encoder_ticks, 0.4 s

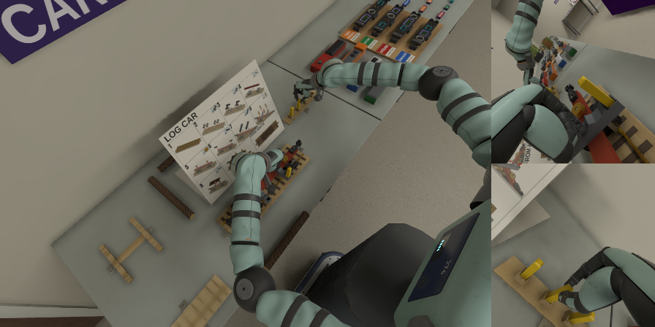R joints 73 60 -80 62 91 -44 36, 658 -364 914, 0 1 -100, 100 2 0, 0, tips 13 31 104, 14 49 105, 5 38 53. L joints 68 25 -52 71 111 -69 -27, 532 -51 946, 4 -17 -98, -2 99 -17, 0, tips 18 -37 67, 16 -31 100, 5 -37 62. Torso joints 274. Base. Camera 301 310 1711, 36 -34 -87, -74 -67 -4
2882,2726,1142,2752,3087,1547,2457,0,13,31,104,14,49,105,5,38,53,2823,2330,1459,2851,3313,1265,1746,0,18,-37,67,16,-31,100,5,-37,62,274,0,0,2048

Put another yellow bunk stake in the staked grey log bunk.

2901,2790,1183,2860,3168,1498,2337,0,14,43,100,15,37,100,5,38,53,2818,2324,1458,2842,3309,1269,1735,0,18,-37,68,11,-41,104,5,-37,62,274,0,0,2048
